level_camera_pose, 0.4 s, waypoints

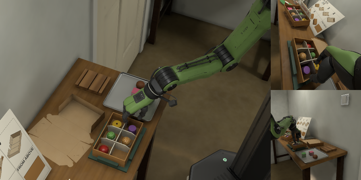R 92 1190 915, -4 99 11, -93 0 -36, 23, tips 15 20 125, 15 74 125, 6 43 73, -10 40 64. Base. Camera 2074, 6 75 66, 100 -8 0
R523798479496599511407500464023t500500500i500500500m500500500r500500500 B500500500

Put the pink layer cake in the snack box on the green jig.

R525795509497600503400497509025t500499500i500501500m500501501r500500501
